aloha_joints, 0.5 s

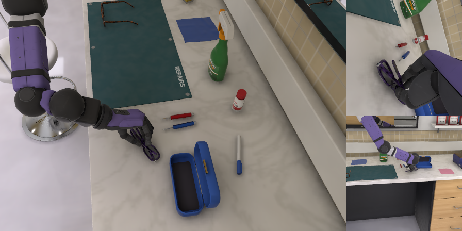R joints 1 22 52 -73 -35 -55, 443 230 29, 37 29 -88, -37 92 14, 7, tips 16 38 122, 21 60 122, 4 59 123, -12 55 119, -28 57 107. Torso joints 481. Base. Camera 865 204 721, -57 15 -81, 21 98 4
[0.011, 0.376, 0.913, -1.280, -0.614, -0.955, 0.07, 0.016, 0.038, 0.122, 0.021, 0.060, 0.122, 0.004, 0.059, 0.123, -0.012, 0.055, 0.119, -0.028, 0.057, 0.107, 0.481, 0.000, 0.000, 0.000]

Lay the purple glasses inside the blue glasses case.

[-0.026, 0.376, 1.123, -1.214, -0.653, -0.711, 0.00, 0.016, 0.048, 0.118, 0.021, 0.056, 0.122, 0.005, 0.054, 0.121, -0.012, 0.054, 0.119, -0.028, 0.057, 0.107, 0.481, 0.000, 0.000, 0.000]
